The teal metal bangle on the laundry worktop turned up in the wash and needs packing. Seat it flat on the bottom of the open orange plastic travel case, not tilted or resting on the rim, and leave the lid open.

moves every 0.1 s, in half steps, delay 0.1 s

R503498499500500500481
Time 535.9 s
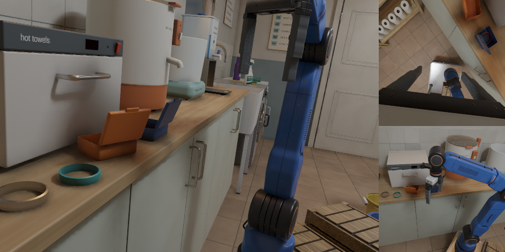C513 R540508412500600500454500589128

R486502488501508503500
R461512471501522507461
R439524453500532509500
R423528443500534509460
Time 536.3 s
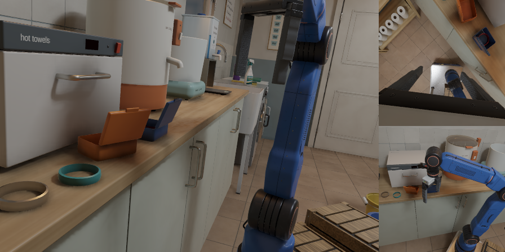C513 R534510408497600500463499593107

R415530437500532509478
R415530434502532510467
R415526434501534512500
R415526432499534511481
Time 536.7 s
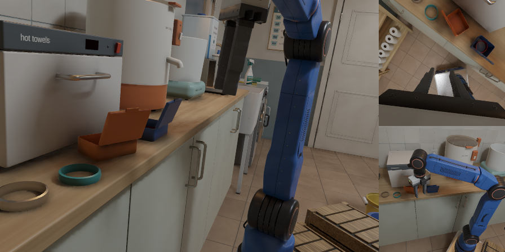C513 R514518393491600503490496599050

R415522432499534511500
R416520431501534512492
R415524432501532512500
R414532439499532511500
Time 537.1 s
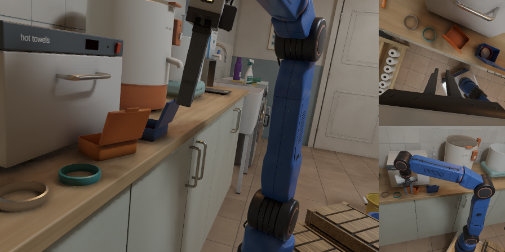C513 R496523378485599507515496599023

R414542452500534509500
R415552464499534511500
R424560477499532511500
R435558492501532512500
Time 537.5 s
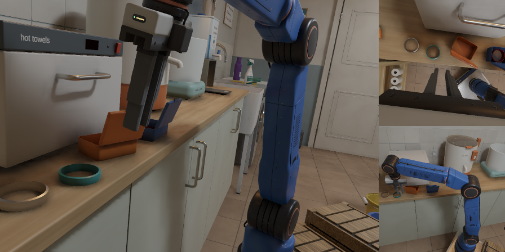C513 R480533370482598510536497593023

R449550499501532512500
R462540501499532511500
R479524503501524507500
R492508503500512504500
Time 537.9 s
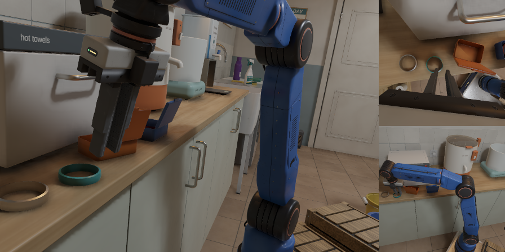C513 R469544370478596516558499581023

hold
hold
hold
hold
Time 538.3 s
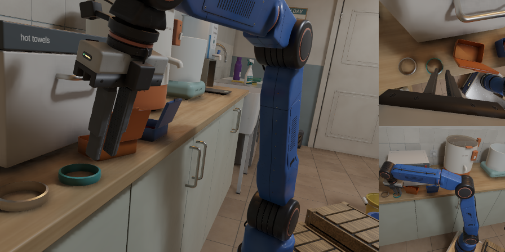C513 R469544370478596516560500580023

R502494501
R504492502
hold
hold
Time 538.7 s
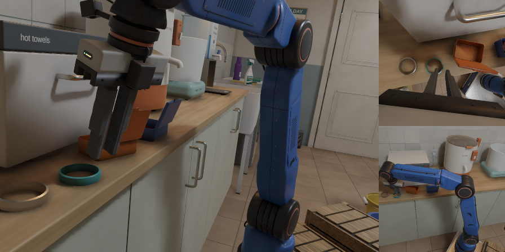C513 R469543370478596516559500580023

hold
R492516507
R484534514
R483540516
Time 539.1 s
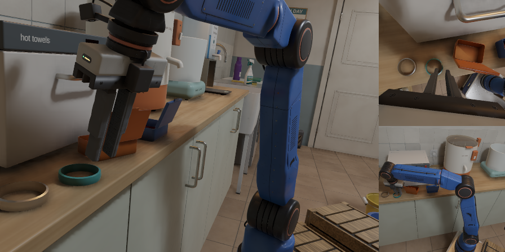C513 R467547371478596516559500580023

R490530511500500500500
R496516504
hold
hold
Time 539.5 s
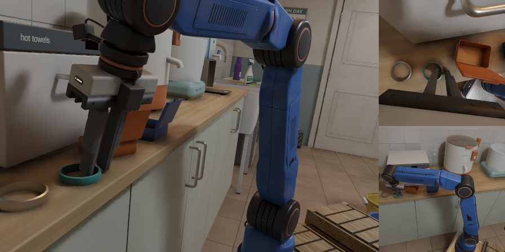C513 R466552373478596516559500580023

R503496499500500500477
hold
R502496501
hold
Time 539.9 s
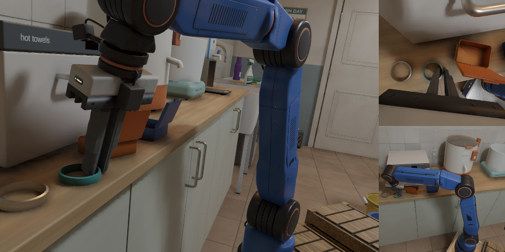C513 R466552372478596516559500580007

hold
hold
R494474504
R484448505
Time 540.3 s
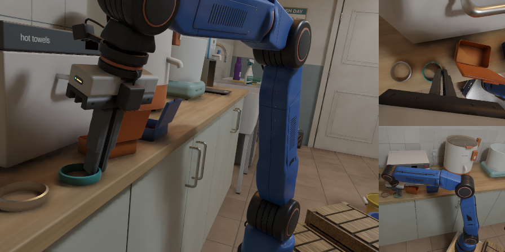C513 R465550373478596516559500580007

R476426508499500497500
R470416510497498496500
R472412520497498496500
R479416532
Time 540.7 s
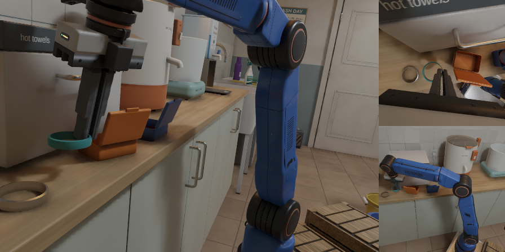C513 R460536374480597515559500581007

R493434555499498497500
R508452573497498496500
R519472586497498496500
R526492585497498496500
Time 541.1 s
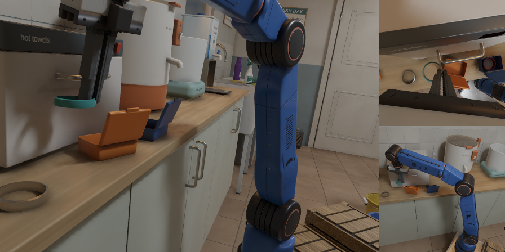C513 R460524389482598512557500582007

R530520578497498496500
R528542568
R523556548497498496500
R515558528497498496500
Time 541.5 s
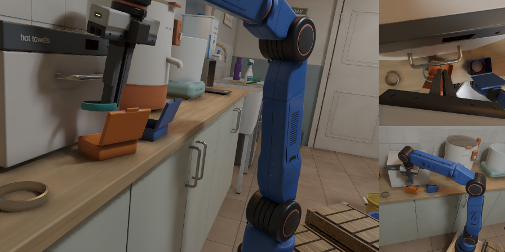C513 R465531402484598511556501583007

R511550514497498496500
R509536509497500496500
R506516505
hold
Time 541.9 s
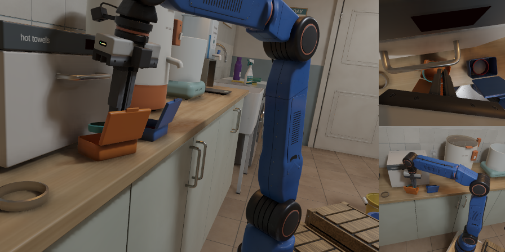C513 R466541405486599508556501583007

R502498501
hold
hold
R503498499
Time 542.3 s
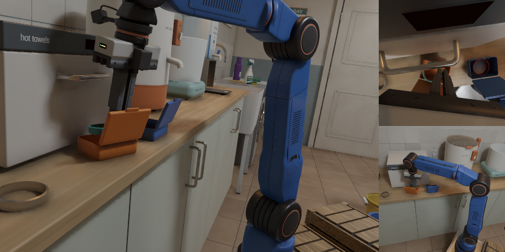C513 R466541405487599508556501583007

R505504498501498503500
R506506496
R505506498501500503500
R502506501
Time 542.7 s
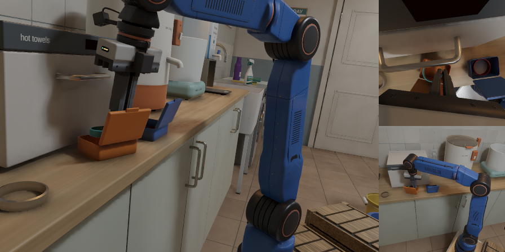C513 R467543405485599509555501583007

R498504504
R496504504
R498506504
R501506503501500503500
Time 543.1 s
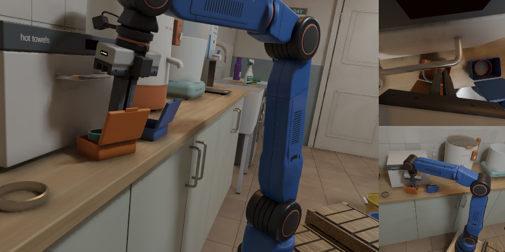C513 R466545406485598509555501583007

R503504499505500507500
R503504499508500511500
R504506497508500511500
R504506497507500508500
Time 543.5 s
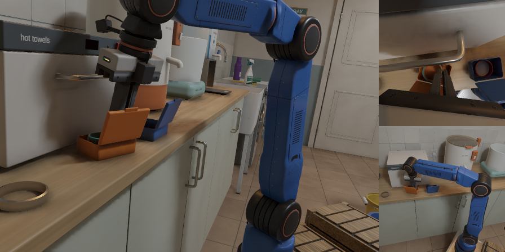C513 R466547406480597513555501583007

R503506499504500504500
R504508500
R504508502
R503506499
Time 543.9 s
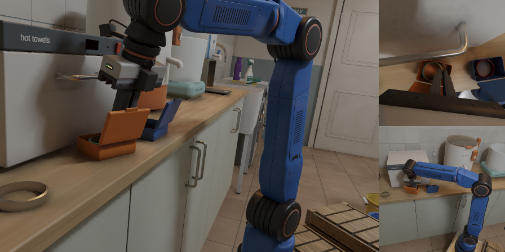C513 R467549405477596515556500583007

R503506499
R503506499
hold
hold
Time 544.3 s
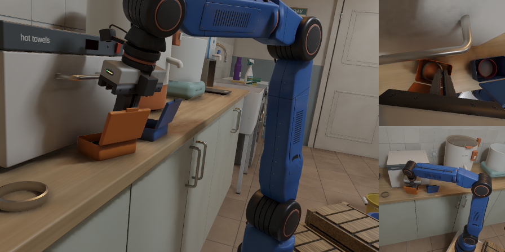C513 R467551405477596515555500583007

R502496501500500500510
R502496501500500500507
hold
hold
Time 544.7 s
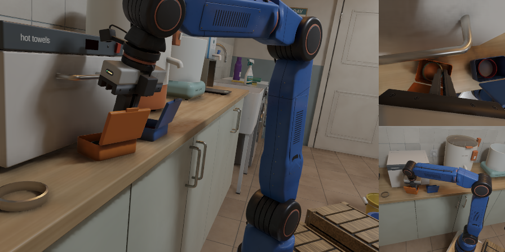C513 R467551405477596515555500583007

hold
hold
hold
R505480498
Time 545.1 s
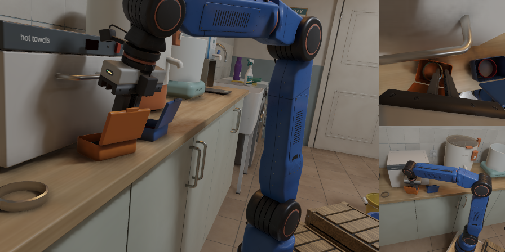C513 R467551405477596515555500583014

R512456495
R519426489
R523402485500500500508
R527388482
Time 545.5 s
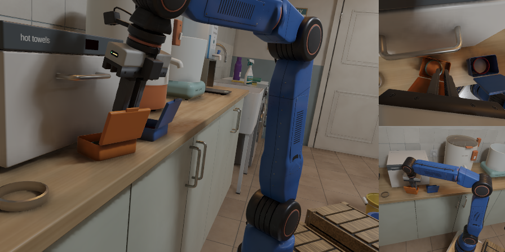C513 R469540404477596515555500583014

R530386481502500501531
R529390483
R526396484500500500500
R519426489
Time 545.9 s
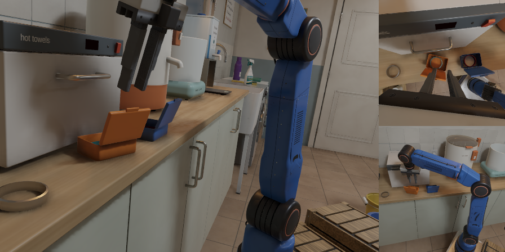C513 R475517400477596515555500583045

R509464496
hold
hold
hold
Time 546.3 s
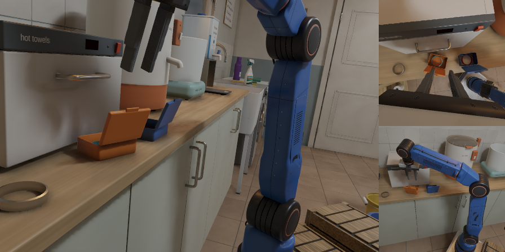C513 R476511399477596515555500583045

hold
hold
hold
hold
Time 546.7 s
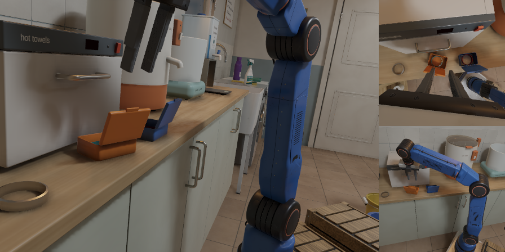C513 R476511399477596515555500583045

hold
hold
hold
hold
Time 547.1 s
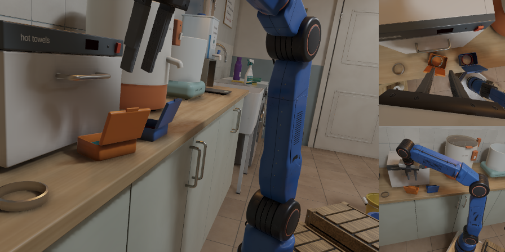C513 R476511399477596515555500583045

hold
hold
hold
hold
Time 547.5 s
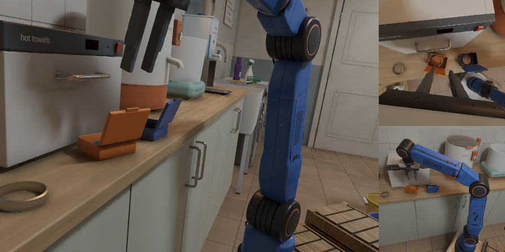C513 R476511399477596515555500583045

hold
hold
hold
hold
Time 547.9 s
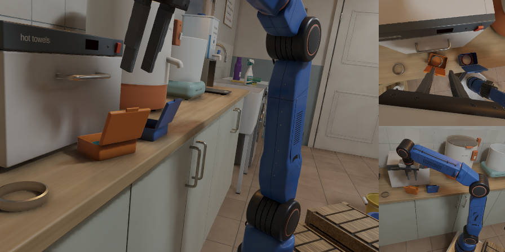C513 R476511399477596515555500583045

done
